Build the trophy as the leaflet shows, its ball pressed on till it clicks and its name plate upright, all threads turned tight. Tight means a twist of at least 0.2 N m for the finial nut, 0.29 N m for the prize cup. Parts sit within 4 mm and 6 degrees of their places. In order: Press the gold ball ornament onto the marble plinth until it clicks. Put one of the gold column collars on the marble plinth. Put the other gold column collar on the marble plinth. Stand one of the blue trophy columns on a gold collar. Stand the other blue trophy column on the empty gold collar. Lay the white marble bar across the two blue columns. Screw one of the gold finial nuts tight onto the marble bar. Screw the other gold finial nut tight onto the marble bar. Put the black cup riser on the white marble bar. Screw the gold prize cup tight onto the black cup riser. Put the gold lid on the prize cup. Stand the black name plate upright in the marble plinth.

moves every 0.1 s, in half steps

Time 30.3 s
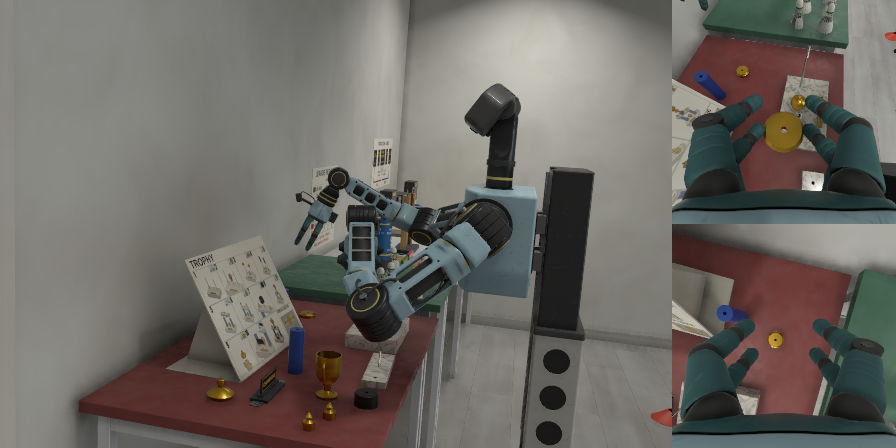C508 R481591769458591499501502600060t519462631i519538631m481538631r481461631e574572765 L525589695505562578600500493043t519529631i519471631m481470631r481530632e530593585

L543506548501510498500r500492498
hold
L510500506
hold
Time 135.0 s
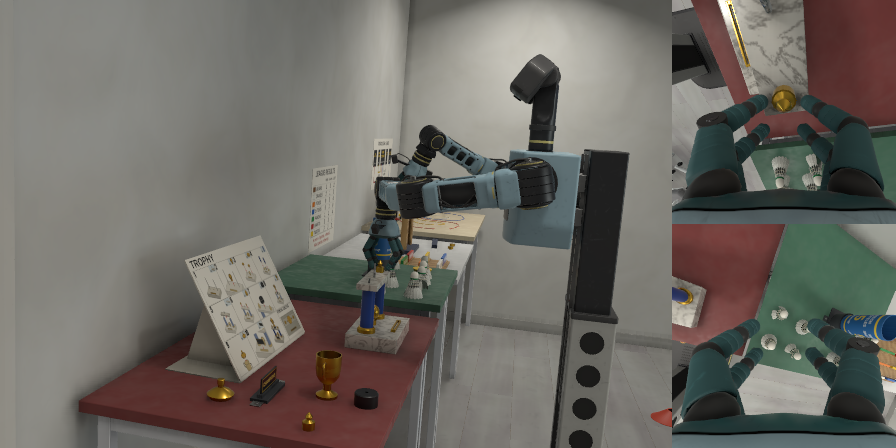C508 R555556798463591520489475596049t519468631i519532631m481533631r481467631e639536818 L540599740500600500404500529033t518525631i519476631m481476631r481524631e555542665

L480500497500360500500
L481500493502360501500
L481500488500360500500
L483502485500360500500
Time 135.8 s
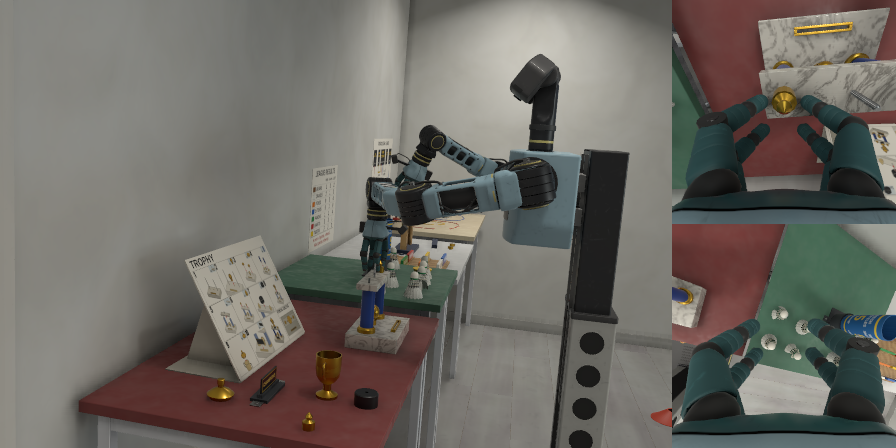C508 R555556798463591520489475596049t519468631i519532631m481533631r481467631e639535818 L534599737500600500475500403033t518525631i519476631m481476631r481524631e555545663

hold
hold
hold
L501498498500500500500t500495500i500505500m500505500r500494500
hold
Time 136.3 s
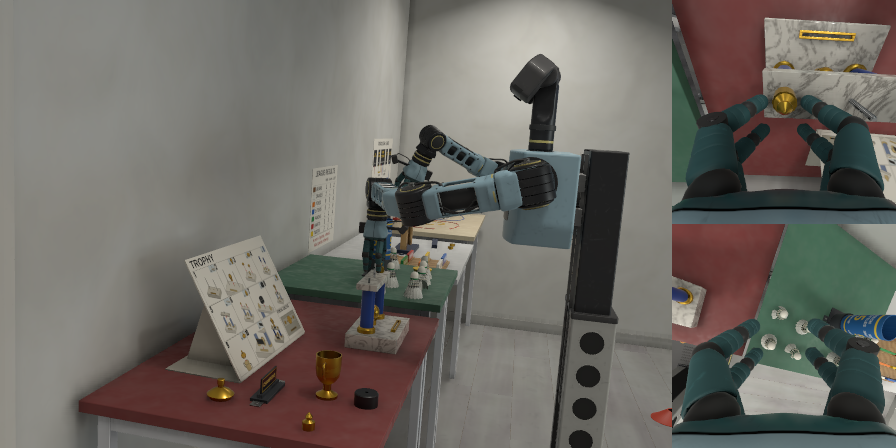C508 R555556798463591520489475596049t519468631i519532631m481533631r481467631e639535818 L534599737500600500481500402031t518524631i519476631m481476631r481523631e555545663

Lt500495500r500494500
Lt500495500i500504500m500505500r500494500
Lt500495500i500504500m500504500r500494500
Lt500500499i500504500m500504500r500494499
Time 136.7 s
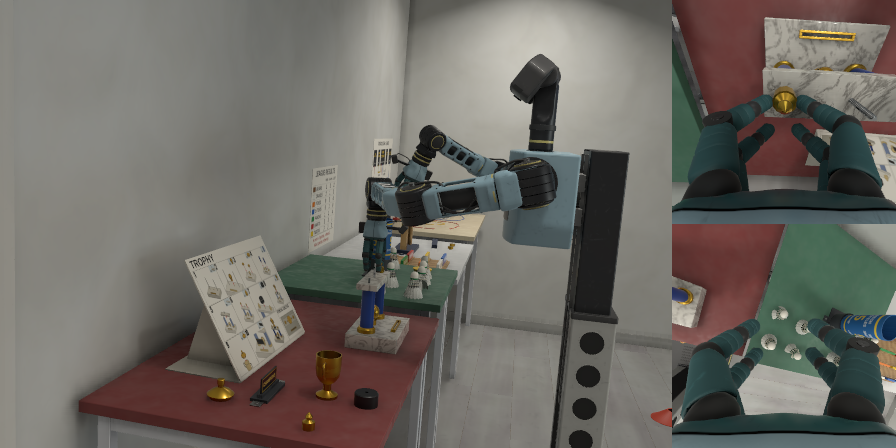C508 R555556798463591520489475596049t519468631i519532631m481533631r481467631e639535818 L534599737500600500481500402021t518519632i519481631m481482631r481516631e555545663

Lt500501499i500499500m500504500r500494499
Lm500504500r500494500
Li500499500m500504500
Lm500504500r500496500
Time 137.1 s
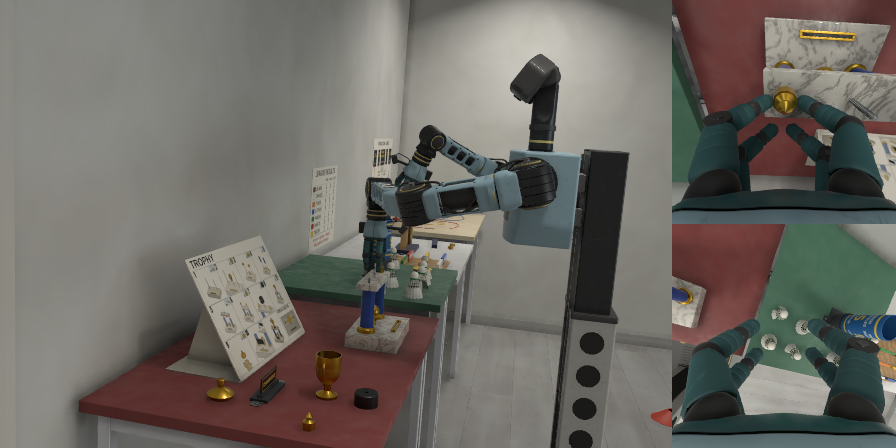C508 R555556798463591520489475596049t519468631i519532631m481533631r481467631e639535818 L534599737500600500481500402024t518520631i519481631m481486631r481509631e555545663

Lt501500500m500504500r500495500
Lm500504500
Lm500504500
Lm500504500
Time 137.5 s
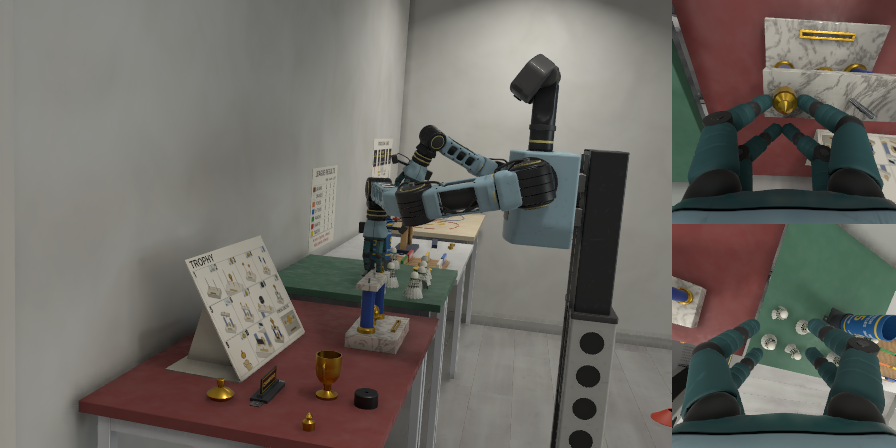C508 R555556798463591520489475596049t519468631i519532631m481533631r481467631e639535818 L534599737500600500481500402024t519520631i519481631m481491631r481505631e555545663

Lt499500500m500505500
Lt499495499i500508497m500507497r500492496
Lt499484494i500524489m500522487r500476486
Lt500475488i500537479m500533475r500464473
L502498497502508501500t500474487i500538476m500536472r500463470
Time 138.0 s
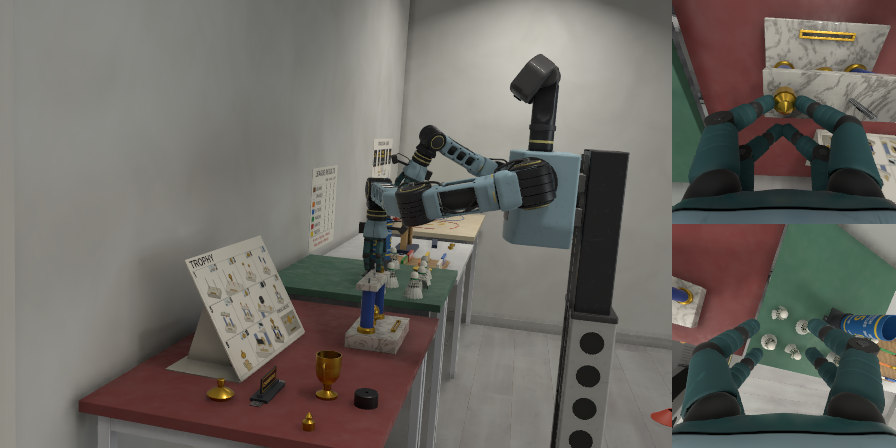C508 R555556798463591520489475596049t519468631i519532631m481533631r481467631e639535818 L534599737500600500481500402017t518518630i519484630m481494630r481503631e555545663

L505498503502546501500r500463470
L508498510500592500500
L512498515500624500500
L518498513500638500500
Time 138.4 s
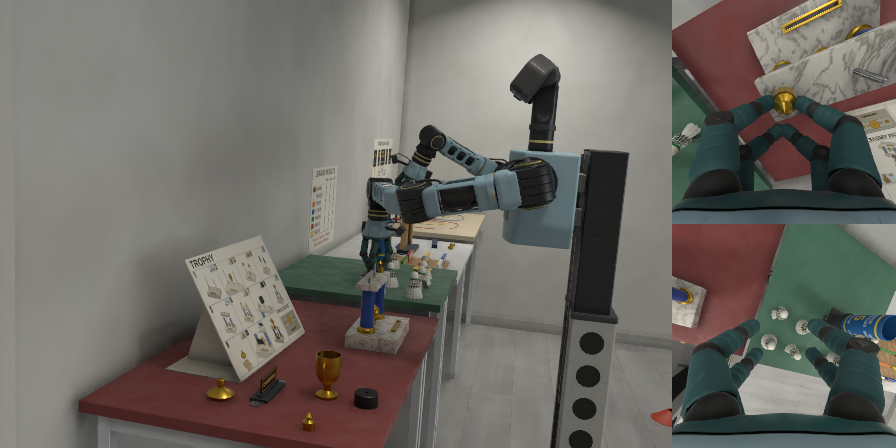C508 R555556798463591520489475596049t519468631i519532631m481533631r481467631e639535818 L535600739500600500434500425017t518517630i519484630m481494630r481503631e555544664

L520496510500640500500
L522498507500642500500
L523498500500642500500
L523496498500642500500
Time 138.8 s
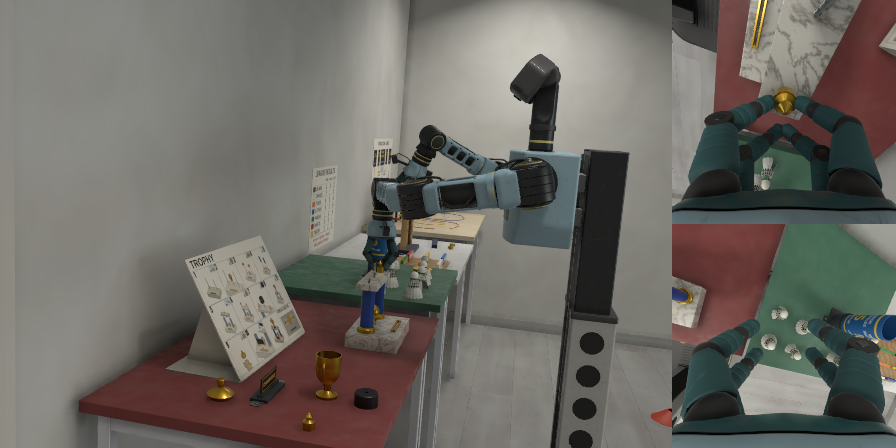C508 R555556798463591520489475596049t519468631i519532631m481533631r481467631e639535818 L539600740500600500400500500017t518517630i519484630m481494630r481503631e555542665

L523496493500642500500
L522496488500642500500e495500490
L519498484502640501500
L516498482500640500500
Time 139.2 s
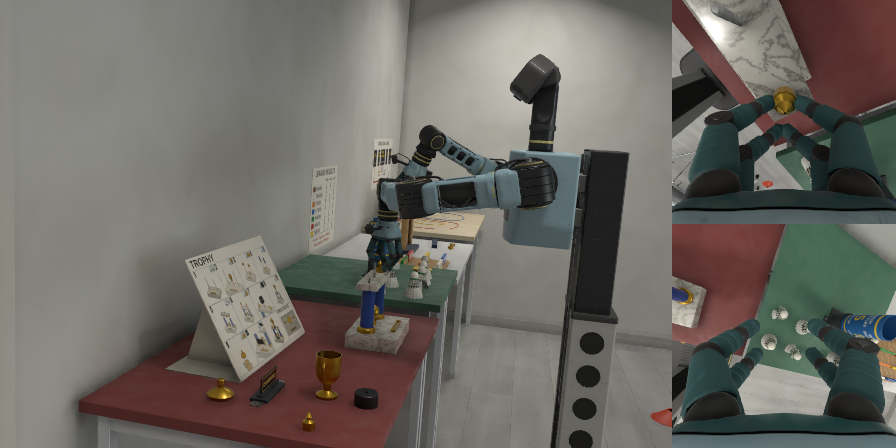C508 R555556798463591520489475596049t519468631i519532631m481533631r481467631e639536818 L542600739500600500434500575017t518517630i519484630m481494630r481503631e554542663

L511496479500640500500
L508496476500642500500
L503496476500642500500
L499496476500642500500
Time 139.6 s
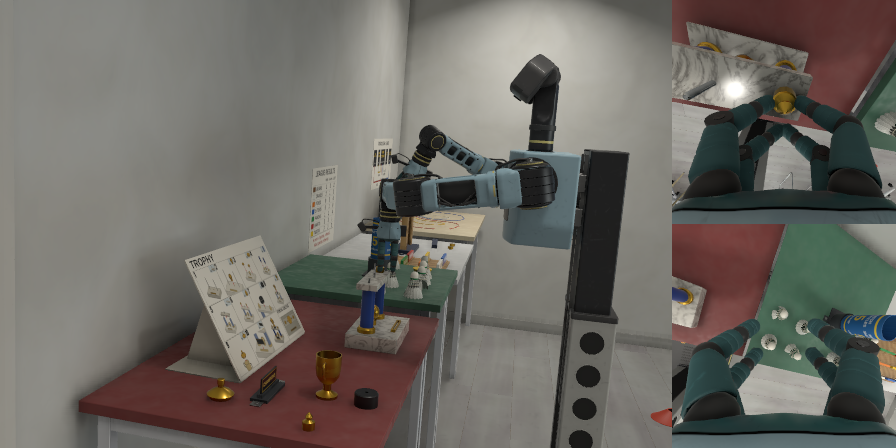C508 R555556798463591520489475596049t519468631i519532631m481533631r481467631e639536818 L543600735500600500512500599017t518517630i519484630m481494630r481503631e552540659

L495496478500642500500
L489496479500642500500
L487496483500642500500
L483496485500640500500
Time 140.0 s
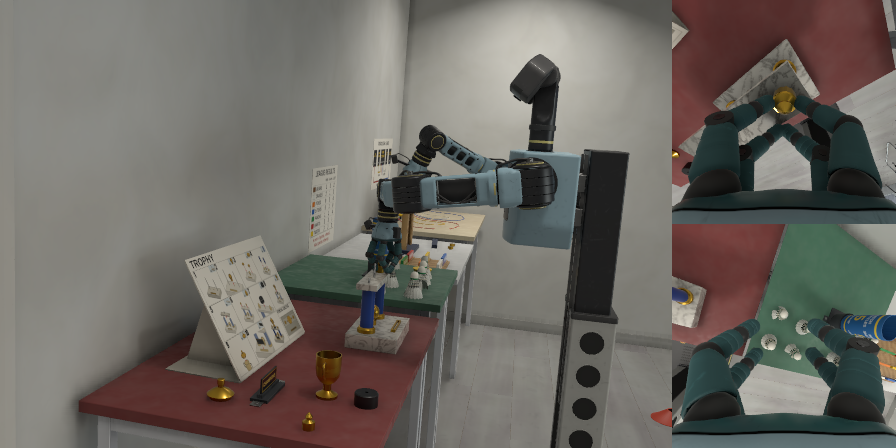C508 R555556798463591520489475596049t519468631i519532631m481533631r481467631e639536818 L541600732500600499583500556017t518517630i519484630m481494630r481503631e551538656

L482496491500634500500
L483496494502624501500
L485496498502608501500
L488496500500594500500
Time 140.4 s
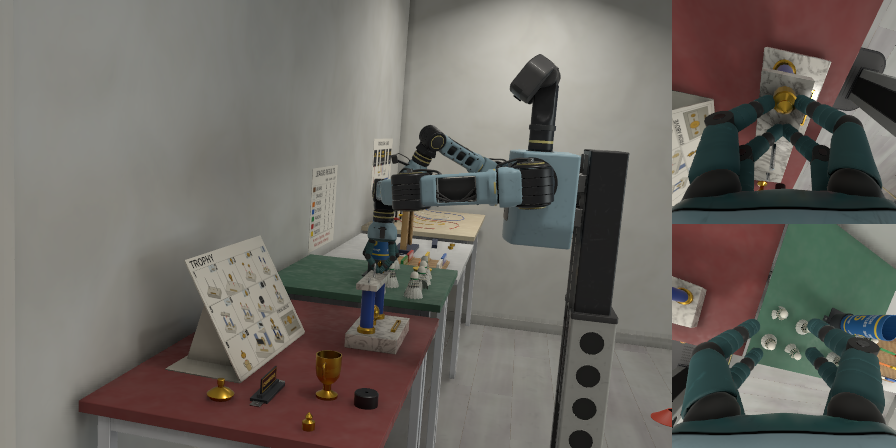C508 R555556798463591520489475596049t519468631i519532631m481533631r481467631e639535818 L538600731500600500599500489017t519517630i519484630m481494630r481503631e550537655

L490496501500578500500
L492496502500568500500
L494496501500558500500
L496496502500552500500
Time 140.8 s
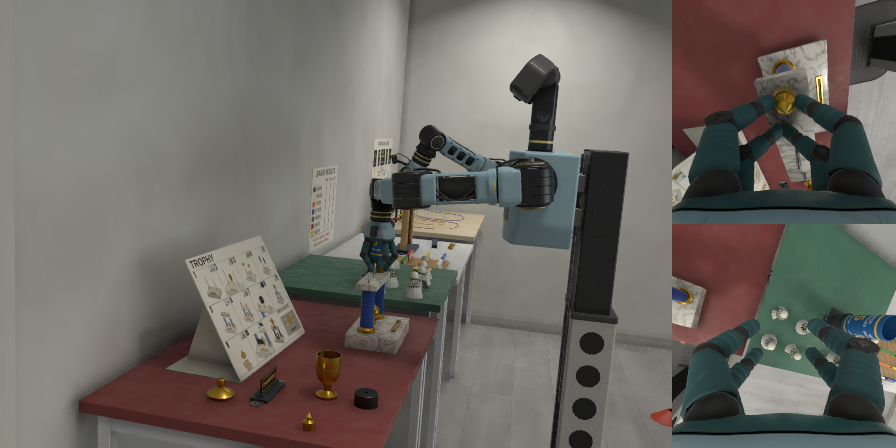C508 R555556798463591520489475596049t519468631i519532631m481533631r481467631e639536818 L536600731500600499587500451017t520517630i519484630m481494630r481503631e551536656

L496496502501546498500
L497496501503540499500
L500496500502526501500
hold
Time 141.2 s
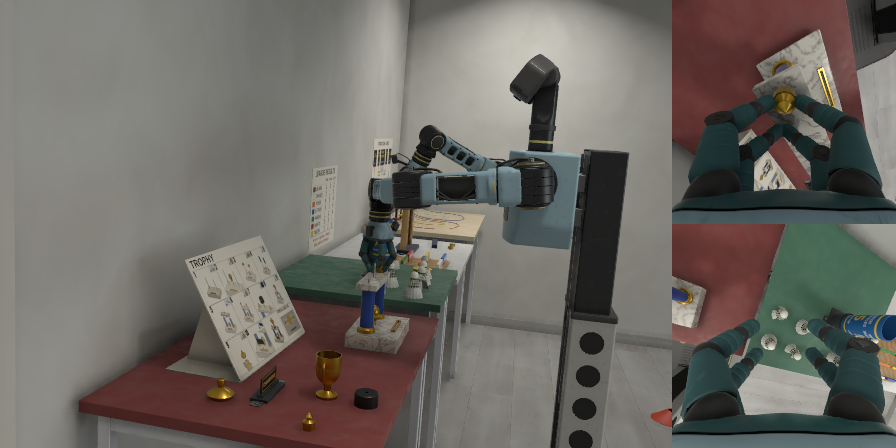C508 R555556798463591520489475596049t519468631i519532631m481533631r481467631e639536818 L536600732500600500576500435017t519517630i519484630m481494630r481503631e551536657

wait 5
L504494498
hold
hold
Lt499481492i501530484m500528481r500471479
Lt500493498i500511496m500511495r500489495
Lt500501500i500499500m500499500r500501500
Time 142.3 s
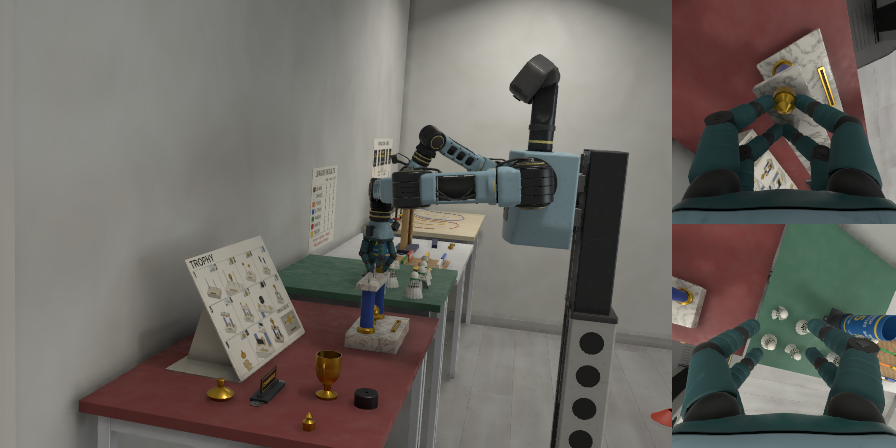C508 R554556798463591520489475596049t519468631i519532631m481533631r481467631e639535818 L536599732499600500575500434019t520518630i519483631m481493631r481504631e551536657

Lt500503500i500497500m500497500r500503500
L502496497501502498500t500505500i500496500m500495500r500505500
Lt499512500i500489500m500483500r500520500
Lt499509501i500488500r500520500
